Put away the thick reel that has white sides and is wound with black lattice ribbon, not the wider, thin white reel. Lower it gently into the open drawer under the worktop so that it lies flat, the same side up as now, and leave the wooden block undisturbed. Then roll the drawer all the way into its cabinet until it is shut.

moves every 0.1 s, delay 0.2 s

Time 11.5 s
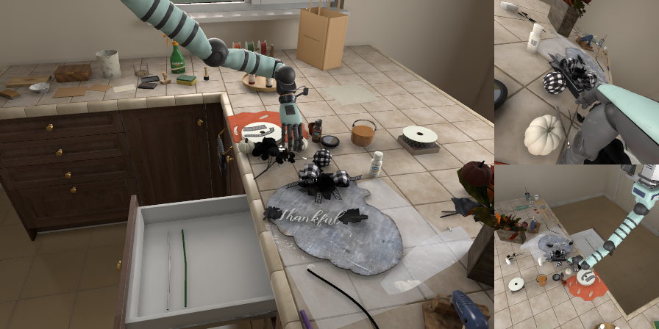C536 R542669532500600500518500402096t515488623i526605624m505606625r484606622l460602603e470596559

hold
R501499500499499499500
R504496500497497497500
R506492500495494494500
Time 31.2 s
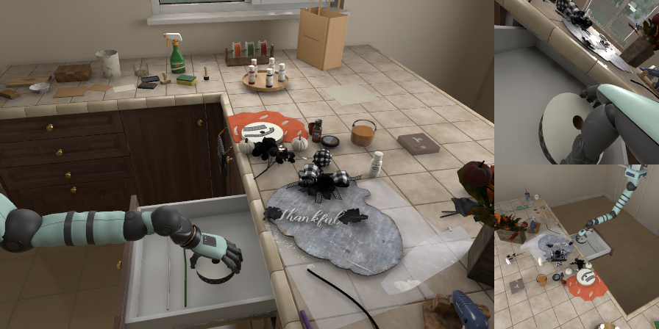C536 R476707415500600500598500518096t516485620i527616618m505615621r483610619l460604602e369644392

R501518500i501495502m499495501
R500510500i501495502m499495501
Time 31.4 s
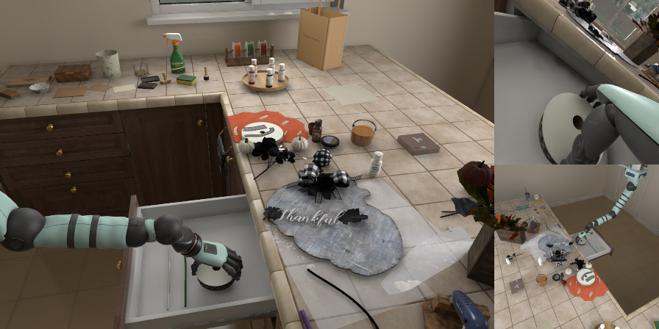C536 R476713415500600500598500518096t515485620i527616618m505615621r483611619l460604602e371643392

Rt500507502i501495502m499495501r500499500
R500500500i501495502m499495501
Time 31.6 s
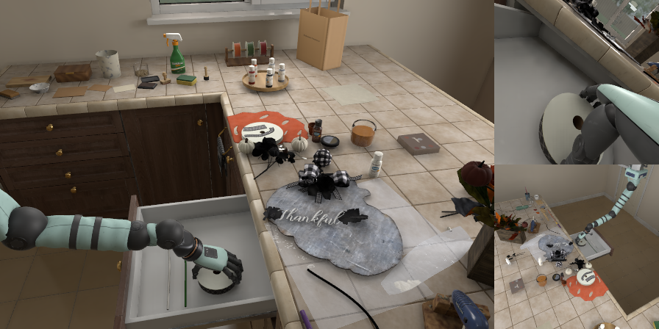C536 R476715415500600500598500518096t515485620i527615618m505615621r483611619l460604602e371643392

Ri501495502m499495501
R500500500t501507502i501495502m499495501r500501500
R500502500i501496502m499495501
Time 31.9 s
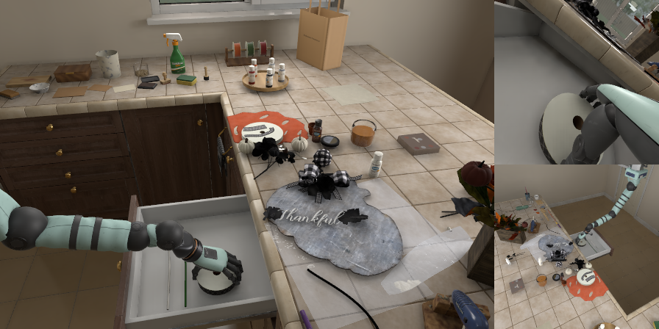C536 R476716415500600500598500518096t515484620i527615618m505615621r483610619l460604602e371643392

R500504500i501496502m499495501
R500504500i501495502m499495501r500499500
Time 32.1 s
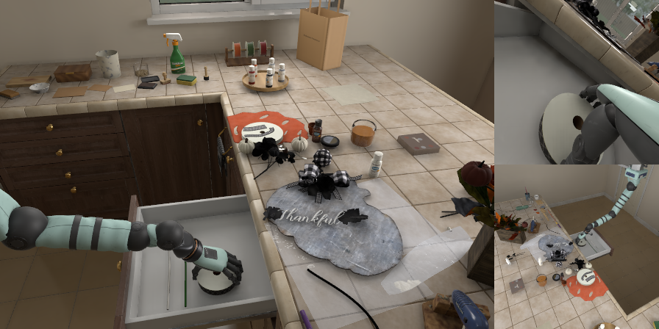C536 R476716415500600500598500518096t515484620i527615618m505614621r483611619l460604602e371643392

R500505500i501495502m499495501
R501505500i501495502m499495501
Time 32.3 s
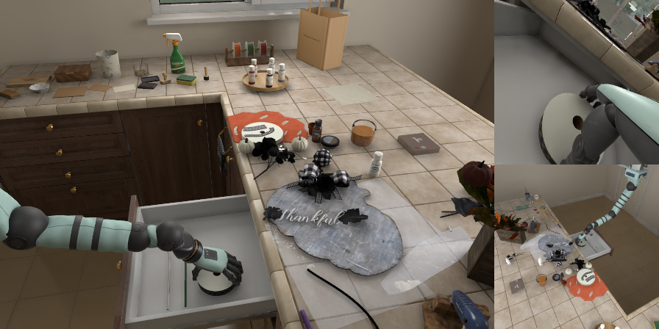C536 R476717415500600500598500518096t516484620i527615618m505614621r483611619l460604602e372642392

R501504500i501496502m499495501r500501500
R499506500t500508502i501496502m499496501
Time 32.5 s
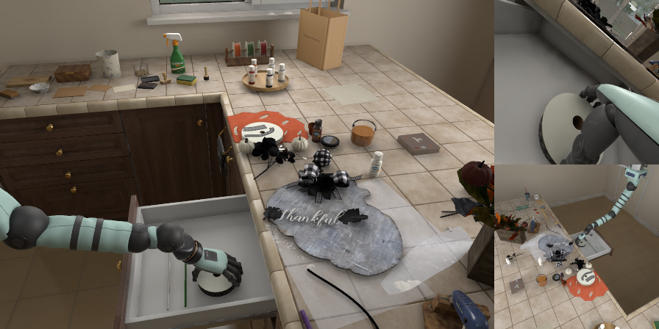C536 R476718415500600500598500518096t516484620i527615618m505614620r483610619l460604602e372642392

R500500500500500500500i501496502m499496501
R499499500i501495502m499496501r500499500
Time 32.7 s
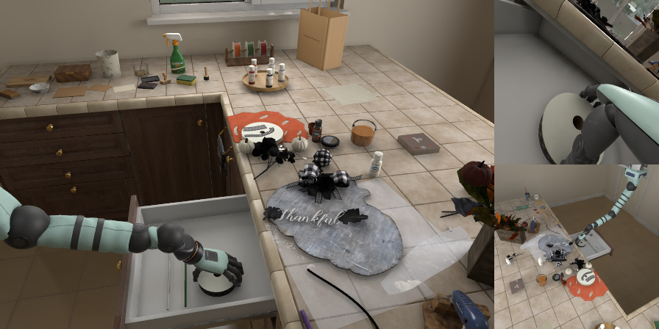C536 R476718415501600500598499518096t516484620i527616618m505614620r483611619l460604602e372642392

Ri501495502m499495501
Rt499507502i501494503m499495502
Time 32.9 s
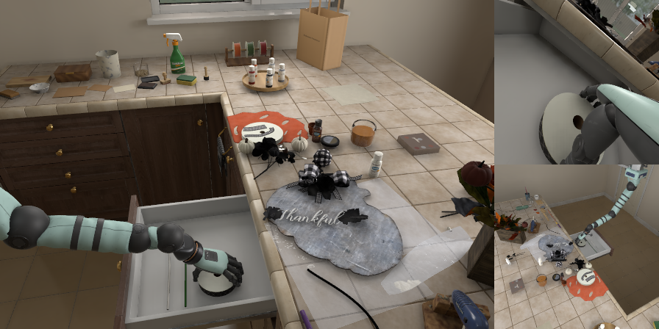C536 R476718415501600500598499518096t516485620i527616618m505615620r483611619l460604602e372642392

Ri501495503m499495502r500501500
Ri501495502m499495501
R500500500500500501500t500506502i501495502m499496501
Rt500503501i500498501m500498501r500499500l500501500
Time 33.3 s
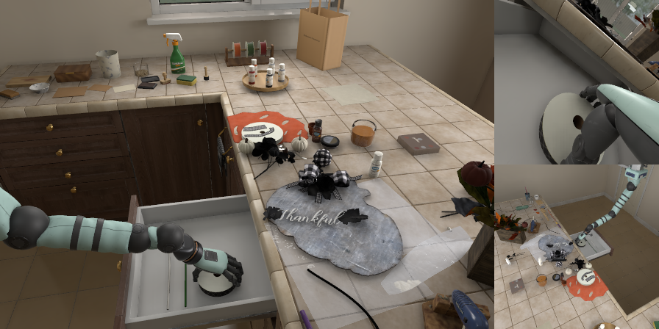C536 R476718415501600500598499518096t515484620i527616618m505615621r483611619l460604602e372642392

Rt501500500i500501500m500501500
Rr500500499
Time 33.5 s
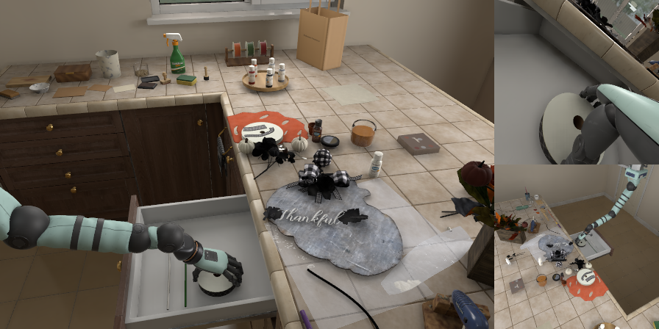C536 R476718415500600500598500518096t515484620i527616618m505615621r483611619l460604602e372642392

Rt500499499i500500499m500501499r500502499l500501499
Ri500500499m500501499l500502499
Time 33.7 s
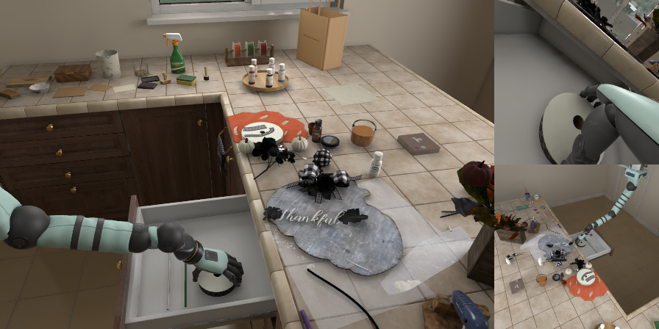C536 R476718415500600500598500518096t516483620i527618617m505616620r483611618l460604602e372642392

Rt499497499i500502498m500502498r500503498l499503498
Rt500490497i501506495m500505496r499508495l499506496
Rt500487492i501507494m500507494r499509494l498508493
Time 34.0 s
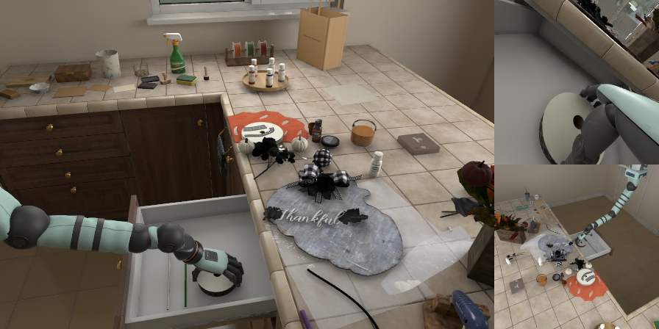C536 R476718415500600500598500518096t515483619i527618617m505617620r483612618l460605601e372642392

Rt500491494i501504496r499508495
Ri500501500
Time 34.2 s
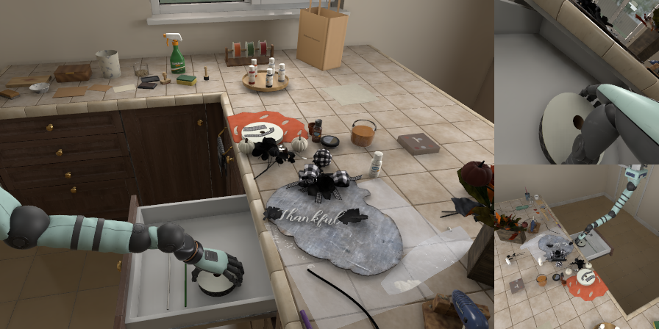C536 R476718415500600500598500518096t515476618i528622614m505620617r483617615l459609599e372642392

Ri500498502r500502498
Rr500501499
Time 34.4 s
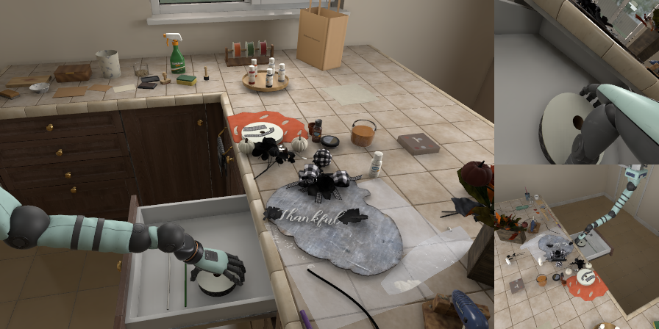C536 R476718415500600500598500518096t515471615i528624611m505624614r482622612l458612596e372642392

R499493500i500499501
R498483500
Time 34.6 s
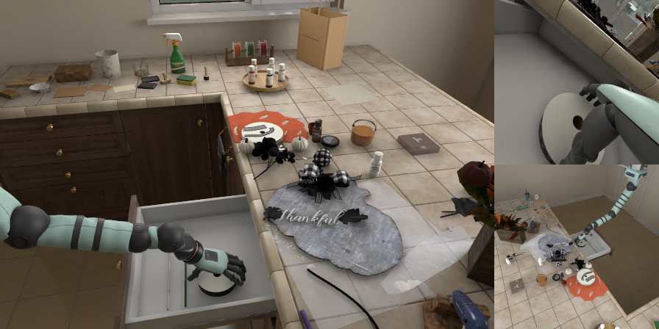C536 R476718415500600500598500518096t515470613i528623612m505624613r482623611l458612596e372642392

R498472499
R497464499
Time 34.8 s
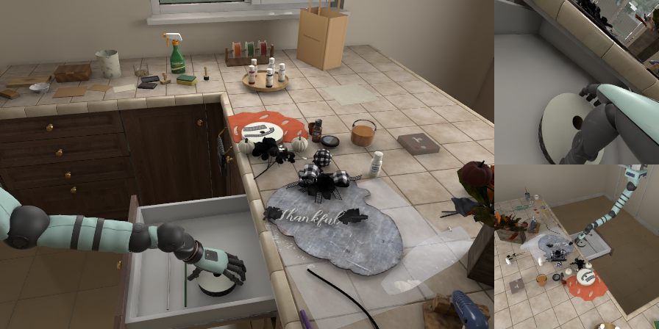C536 R476716415500600500598500518096t515470613i528623613m505624613r482623610l458612596e371643392

R493457498l499503497
R486454498500500499500
